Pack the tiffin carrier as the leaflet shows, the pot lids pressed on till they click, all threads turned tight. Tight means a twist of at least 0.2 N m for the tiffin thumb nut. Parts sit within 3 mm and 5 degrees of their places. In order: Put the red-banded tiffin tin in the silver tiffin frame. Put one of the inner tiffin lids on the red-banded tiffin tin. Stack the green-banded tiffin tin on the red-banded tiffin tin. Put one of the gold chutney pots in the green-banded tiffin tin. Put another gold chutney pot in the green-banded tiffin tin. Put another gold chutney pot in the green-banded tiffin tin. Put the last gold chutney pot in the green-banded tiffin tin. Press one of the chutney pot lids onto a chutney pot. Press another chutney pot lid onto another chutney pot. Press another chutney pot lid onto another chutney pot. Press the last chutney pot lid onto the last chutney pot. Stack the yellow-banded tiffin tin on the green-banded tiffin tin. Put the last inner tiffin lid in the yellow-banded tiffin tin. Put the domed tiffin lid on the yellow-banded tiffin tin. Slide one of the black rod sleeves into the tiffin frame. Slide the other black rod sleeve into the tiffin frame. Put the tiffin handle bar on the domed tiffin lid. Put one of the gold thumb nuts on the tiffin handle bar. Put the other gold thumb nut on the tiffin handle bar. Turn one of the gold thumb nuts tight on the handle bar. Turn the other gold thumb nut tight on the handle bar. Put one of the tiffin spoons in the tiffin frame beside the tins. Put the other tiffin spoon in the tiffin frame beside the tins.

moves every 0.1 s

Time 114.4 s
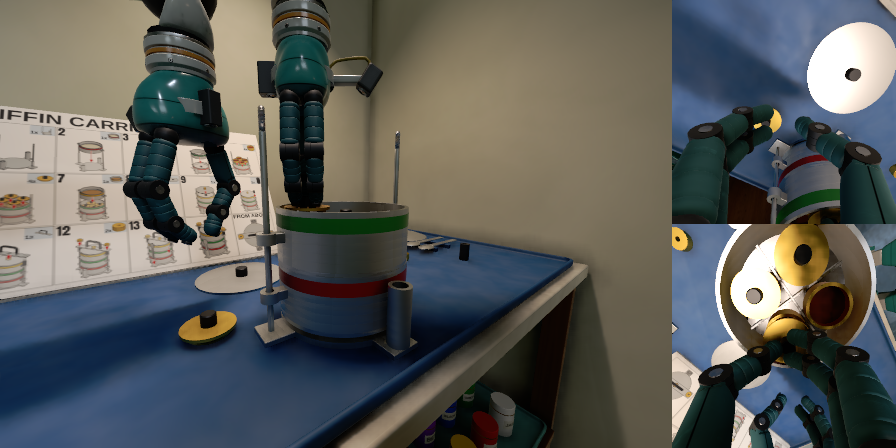C510 R496504319501600498503498400001t500490645i512511647m488506646e569441316 L465512315499600500541500591020t500519646i512482647m488481646e411444265 E478509

R500512500
R500509500
R500508500
R500508500
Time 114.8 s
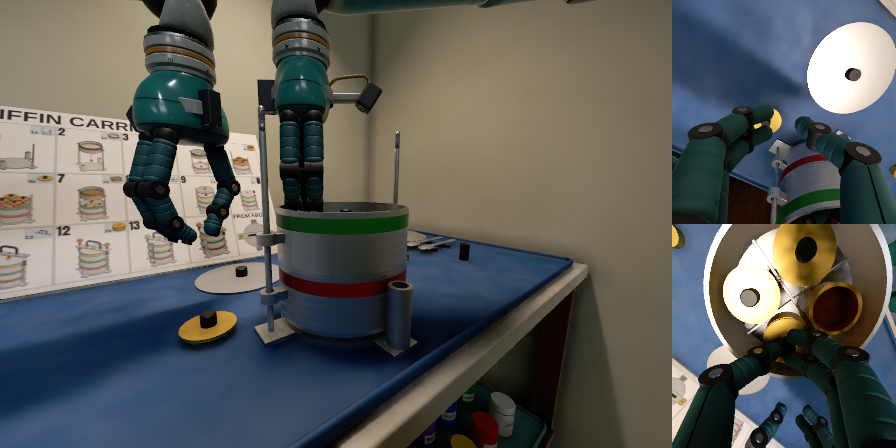C510 R496508320501600498503498400001t500490645i512511647m488506646e569443316 L465512315499600500541500591020t500519646i512482647m488481646e411444265 E478509

R500508500
R500511500
R500511500
hold
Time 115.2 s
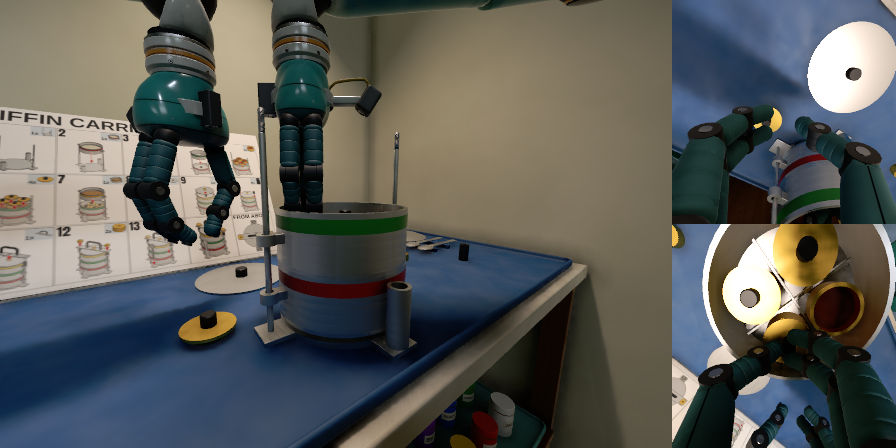C510 R496509320501600499503499400001t500491645i512511646m488506645e569443317 L465513315499600500541500591020t500519646i512482647m488481646e411444265 E478509

R500505500
R500501500
hold
R500501500
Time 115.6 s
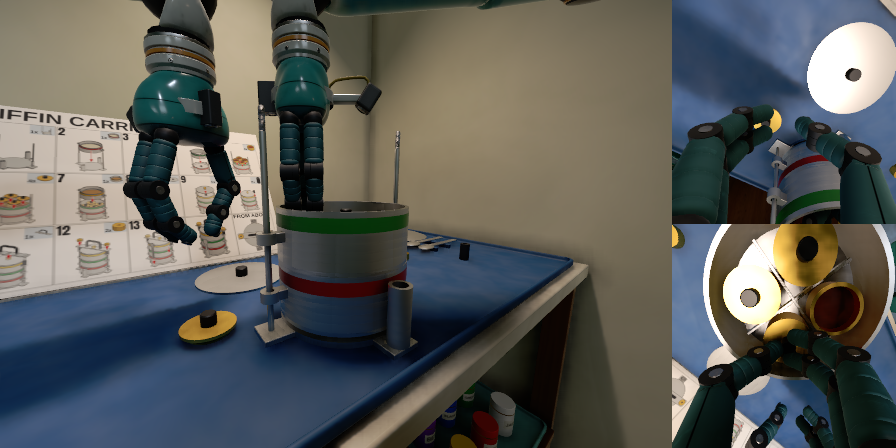C510 R496508320501600498503498400001t500491645i512511646m488506645e569443316 L465512315499600500541500591020t500519646i512482647m488481646e411444265 E478509

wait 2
R500500500t500514493i500487495
Rt500509496i500491497m500496498
Rt500499499i500499499m500504500
R500499500t500492501i500504500m500510501 L501500499500501500500
R500498500t500492501i500505500m500511501 L504502495500507500500
R500495500t500493501 L507504491500514500500
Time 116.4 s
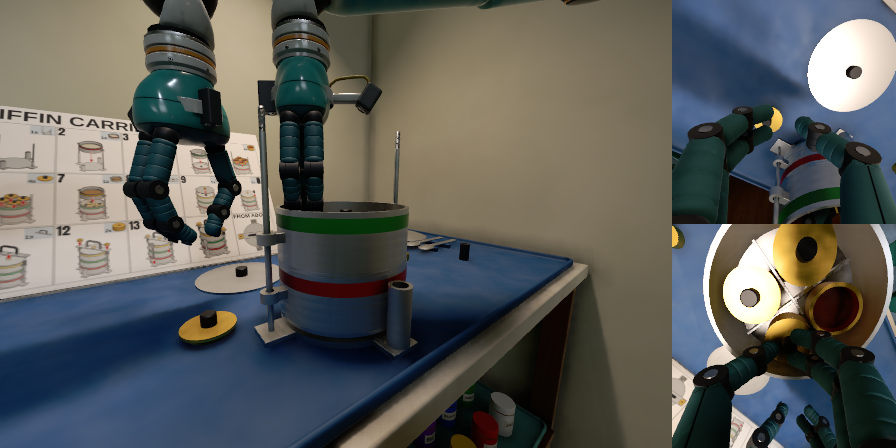C510 R496508320501600498503498400012t500485645i512515647m488512646e569443316 L465513315499600500545500589020t500519646i512482647m488481646e411444265 E478509

R500486500t500495500i500505500m500509501 L508505489500517500500
R501476502500501500500t500496500m500505500 L509505488500517500500
R504473508500504500500t500495500i500505500m500504500e503486494 L509505488500517500500
R508476517500507500500m500503500 L509505488499518499500
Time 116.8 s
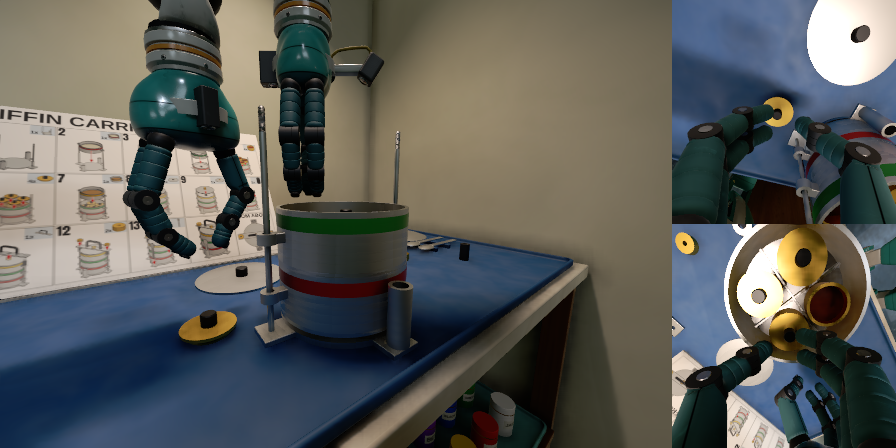C510 R497500321501600498500498400023t500479645i512520647m488520647e570439315 L469515310499600501566500575020t500519646i512482647m488481646e411445265 E478509

R514481530501510500500t500494500i500506500m500505500 L509504488499518499500
R519488541500512500500t500496500i500504500m500504500 L508504489500516500500
R521497547500513500500t500492500i500509500m500508500 L506503494500510500500
R521506548501514500500t500497500i500503500m500503500
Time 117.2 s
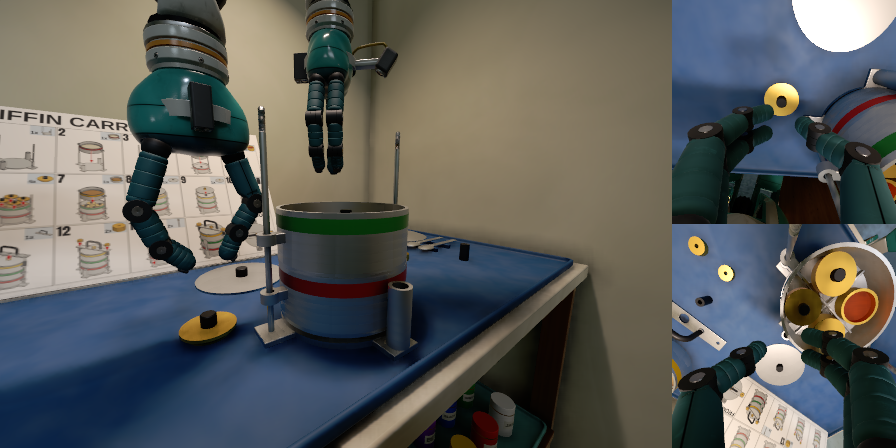C510 R504494337500600498484498401035t500474646i512525647m488525647e574439314 L472516305500600500581500559020t500519646i512482647m488481646e411446265 E478509

R521512548501514500500t500490500i500510500m500510500
R520515548501513500500t500497500i500503500m500503500 L499500500
R520516548501513500500t500489500i500511500m500511500
R520516548501514500500t500497500i500503500m500503500
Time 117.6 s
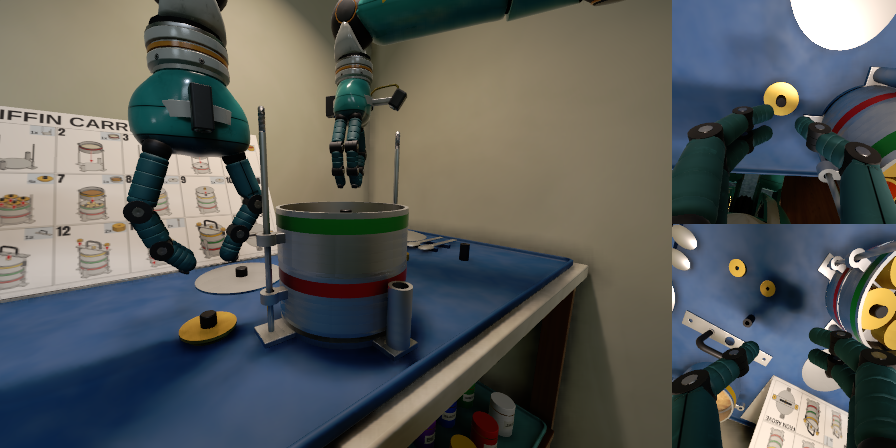C510 R512499355500600499466499406048t500467646i512532647m488532647e575445316 L472516305500600500581500559020t500519646i512482647m488481646e411446265 E478509

R520516547501514500500t500490500i500511500m500511500
R519517545501513500500t500497500i500503500m500503500
R516514538501511500500t500490500i500510500m500510500
R512511529501508500500t500493500
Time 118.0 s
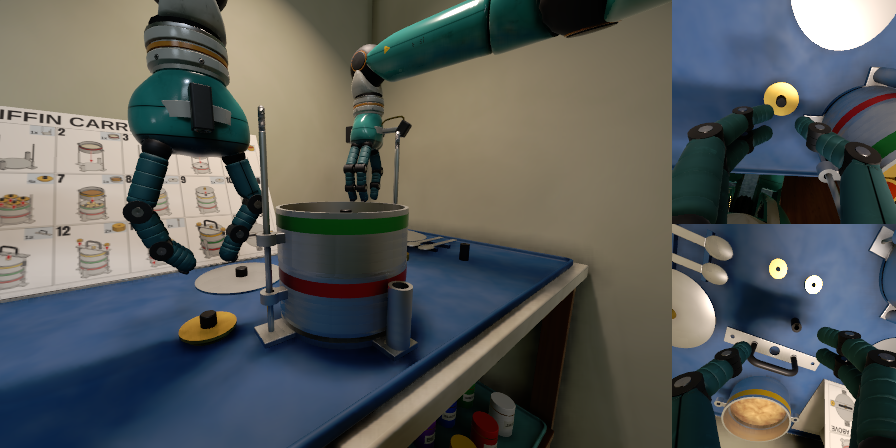C510 R522507376500600499447499415065t500459646i512540647m488540647e569451319 L472517305500600500581500559020t500519646i512482647m488481646e411446265 E478509

R506506516501505500500
hold
R500499500
hold
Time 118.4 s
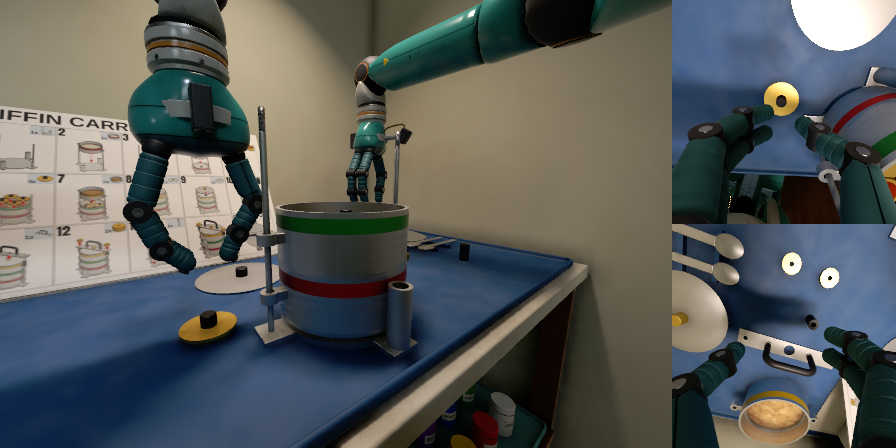C510 R524508380500600500443500418076t500453646i512546647m488546647e567452319 L472516305500600500581500559020t500519646i512482647m488481646e411446265 E478509

L500502500
L500514500
L499526500
L499529500
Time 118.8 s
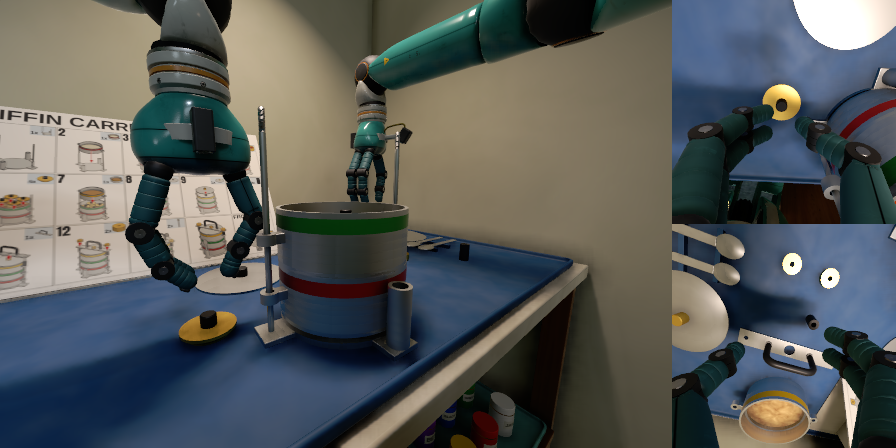C510 R524508380500600500443500418076t500453646i512546647m488546647e567452319 L472522305500600500581500559020t500519646i512482647m488481646e410449266 E478509

L500525500
L500520500
L500514500e504503503
Le502500501
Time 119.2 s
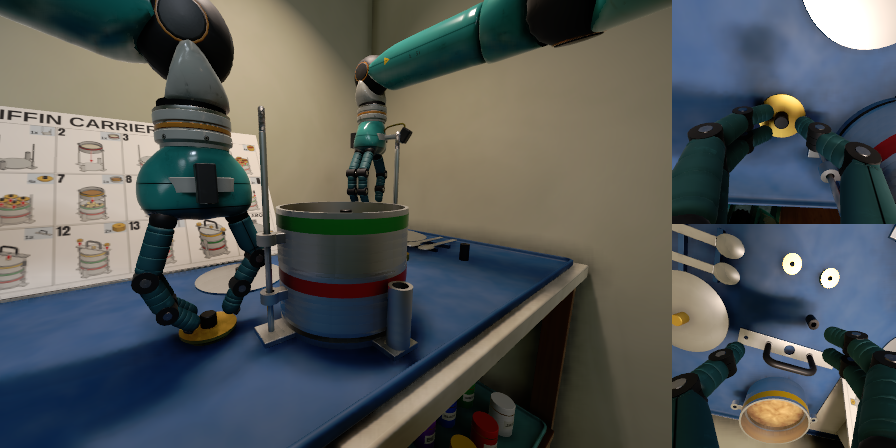C510 R524508380500600500443500418076t500453646i512546647m488546647e567452319 L472531305500600499581500559020t500519646i512482647m488481646e411453268 E478509

L500501500
hold
L500500500t500495500i500504500m500504500
Lt500494500i500505500
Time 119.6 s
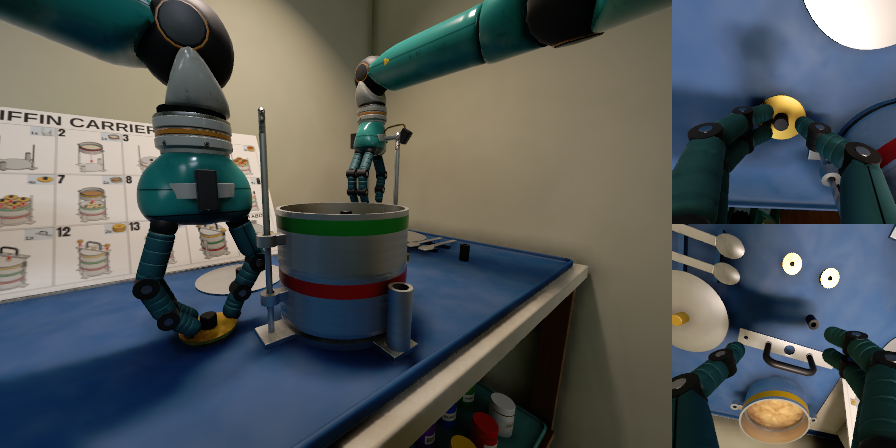C510 R524508380500600500443500418076t500453646i512546647m488546647e567452319 L472532305500600500581500559019t500519646i512482647m488482646e411454268 E478509

Li500505500m500505500
Lt500494500i500505500m500505500
Lt500494500i500505500m500505500
Lt500494500i500505500m500505500
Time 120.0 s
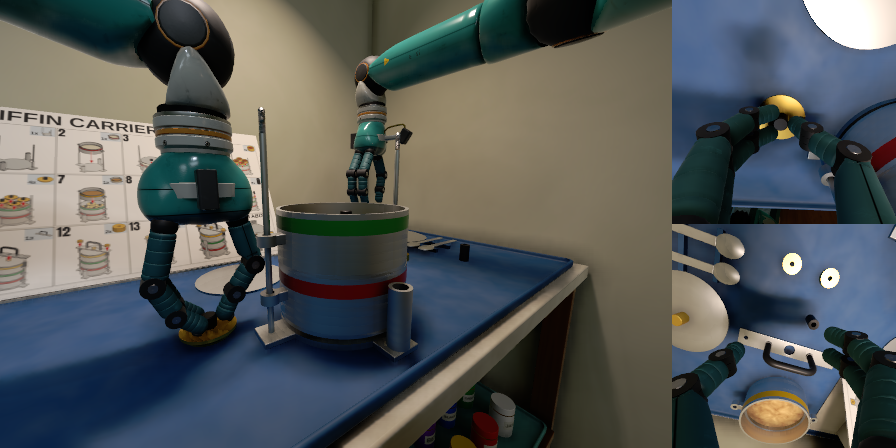C510 R524508380500600500443500418076t500453646i512546647m488546647e567452319 L472532305500600500581500559007t500512646i512488647m488487647e411454268 E478509

Lt500500499i500500499m500505500
Lt500493497i500505498m500504498
Lt500487494i500510496m500508496
Lt500484492i500512495m500509495
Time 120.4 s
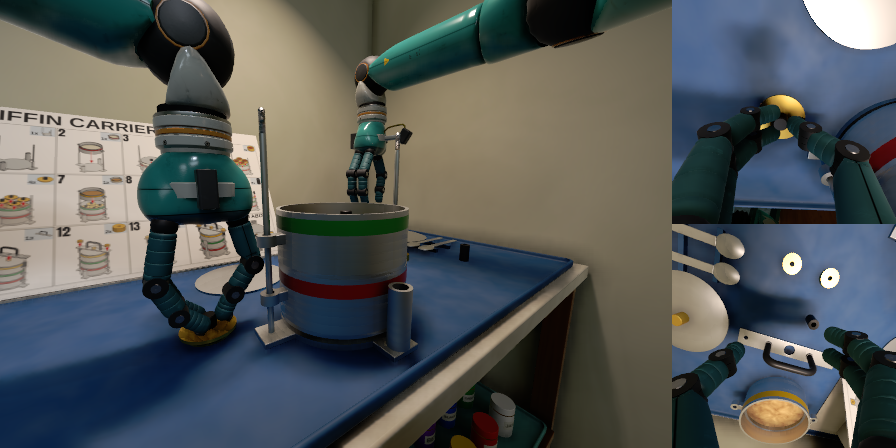C510 R524508380500600500443500418076t500453646i512546647m488546647e567452319 L472532305500600500581500559004t500511646i512489647m488489646e411454268 E478509

Lt500488495i500509497m500507497
Li500510496m500508497
hold
hold
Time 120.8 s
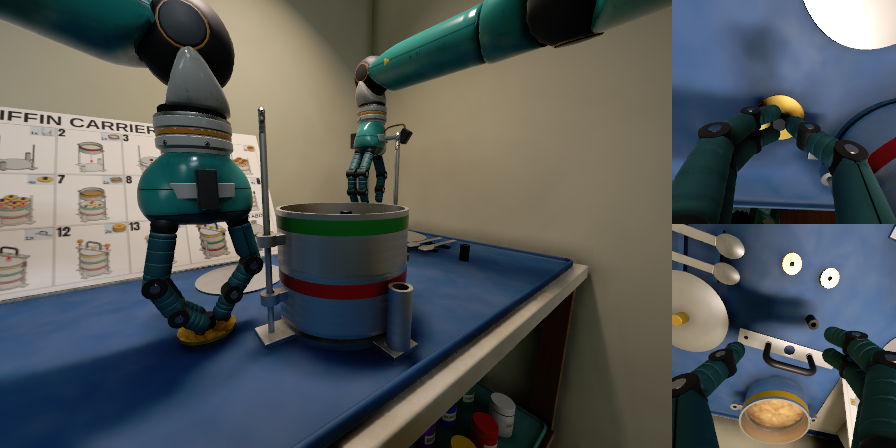C510 R524508380500600500443500418076t500453646i512546647m488546647e567452319 L472532305500600500581500559003t500510645i512489647m488489646e411454268 E478509

Rt500491500i500509500m500509500 L499487500
Rt500487500i500513500m500514500 L496474500
R500500500t500488500i500512500 L486465500
L476464499500501501500
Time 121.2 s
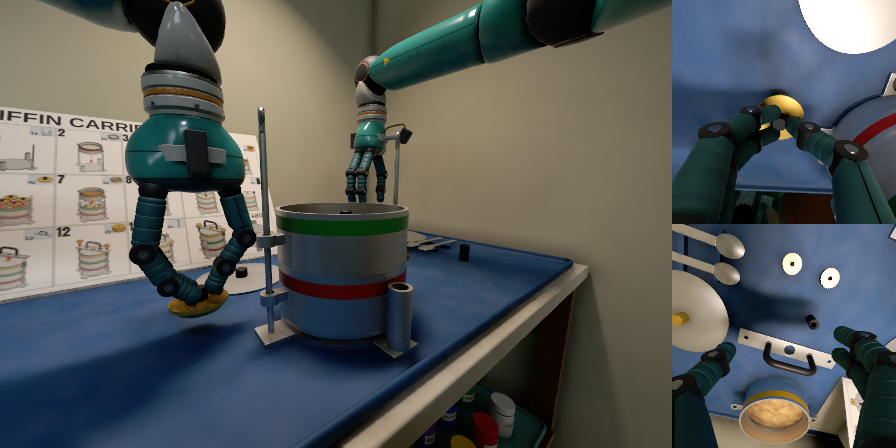C510 R524508380500600500443500418094t500444646i512555647m488555647e567452319 L471524305500600500581500559003t500510645i512489647m488489646e408449265 E478509

L475469499
L481478499
L489488499
hold
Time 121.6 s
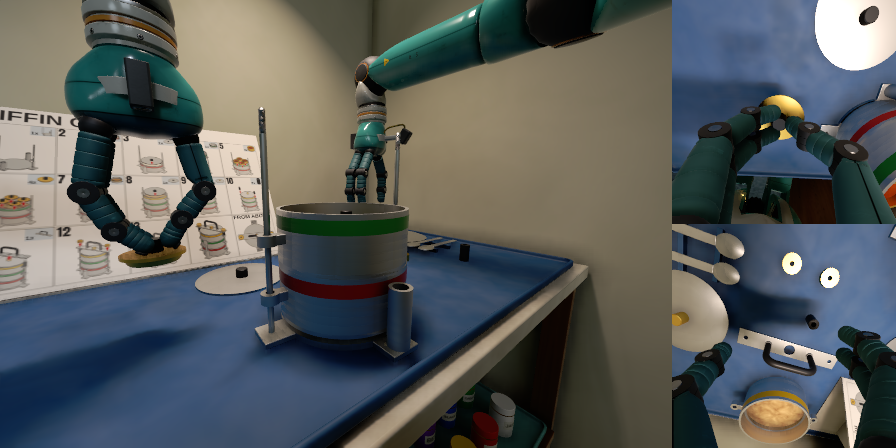C510 R524508380500600500443500418102t500440646i512559647m488559647e567452319 L461512305499600500581500558003t500510645i512489647m488489646e403445259 E478509

hold
hold
B500499501
B501496504
B502491509
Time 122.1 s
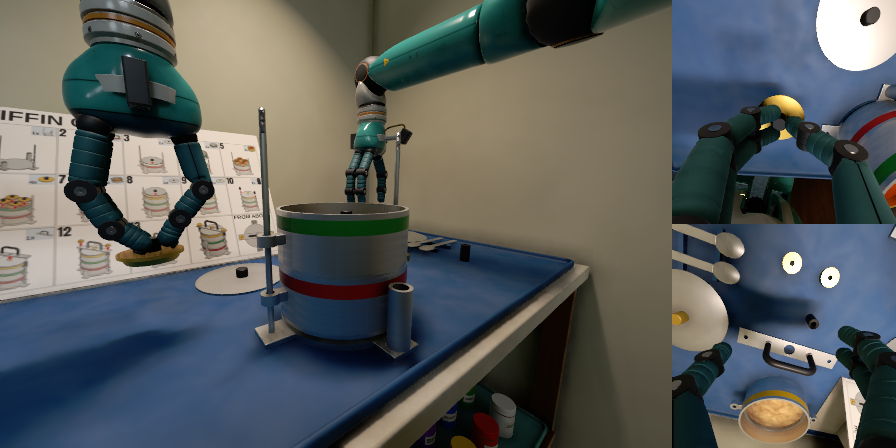C510 R524508380500600500443500418103t500440646i512559647m488559647e567452319 L461512305499600500581501558003t500510645i512489647m488489646e403445260 E478509

B503486514
B505482518
B506478523
B506474527
